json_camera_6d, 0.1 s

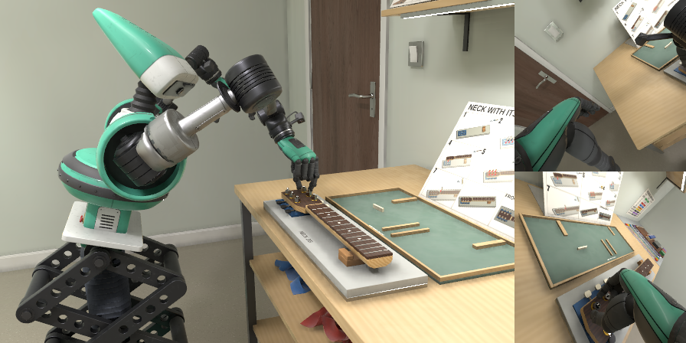R 131 39 1301, 5 97 25, 70 14 -70, 12, tips 14 27 124, 15 65 125, 6 44 65, -10 42 58, -22 41 53. L -73 -173 1543, 5 97 25, -96 11 -24, 96, tips 15 12 123, 21 -106 124, 4 -106 125, -13 -107 122, -28 -104 102. Base. Camera 432, -5 -97 -25
{"right": {"position": [0.131, 0.039, 1.301], "rotation": [0.712, -0.207, 0.671, 0.700, 0.144, -0.699], "gripper": 0.012, "thumb": [0.014, 0.027, 0.124], "index": [0.015, 0.065, 0.125], "middle": [0.006, 0.044, 0.065], "ring": [-0.010, 0.042, 0.058], "little": [-0.022, 0.041, 0.053]}, "left": {"position": [-0.073, -0.173, 1.543], "rotation": [0.259, 0.228, -0.939, -0.965, 0.107, -0.240], "gripper": 0.096, "thumb": [0.015, 0.012, 0.123], "index": [0.021, -0.106, 0.124], "middle": [0.004, -0.106, 0.125], "ring": [-0.013, -0.107, 0.122], "little": [-0.028, -0.104, 0.102]}, "base": [0.000, 0.000, 0.000]}

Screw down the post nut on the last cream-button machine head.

{"right": {"position": [0.130, 0.037, 1.301], "rotation": [0.267, -0.252, 0.930, 0.963, 0.023, -0.270], "gripper": 0.013, "thumb": [0.015, 0.027, 0.124], "index": [0.015, 0.065, 0.125], "middle": [0.006, 0.044, 0.069], "ring": [-0.010, 0.042, 0.062], "little": [-0.021, 0.039, 0.057]}, "left": {"position": [-0.073, -0.173, 1.542], "rotation": [0.259, 0.229, -0.938, -0.965, 0.107, -0.240], "gripper": 0.096, "thumb": [0.015, 0.012, 0.123], "index": [0.021, -0.106, 0.124], "middle": [0.004, -0.106, 0.125], "ring": [-0.013, -0.107, 0.122], "little": [-0.028, -0.104, 0.102]}, "base": [0.000, 0.000, 0.000]}
